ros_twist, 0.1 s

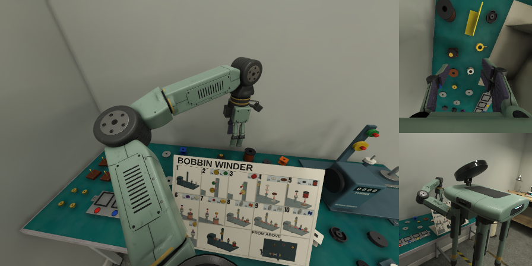R 686 -61 229, 3 0 -100, -97 -25 -3, 68. Base. Camera 243 12 555, 80 11 -58, 14 -99 0

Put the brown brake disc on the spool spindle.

twist: {linear: {x: 0.000, y: 0.000, z: 0.000}, angular: {x: 0.00, y: 0.00, z: 0.00}}
gripper: {position: 0.068}
cmd_vel: {linear: {x: 0.005, y: 0.022}, angular: {z: 0.00}}
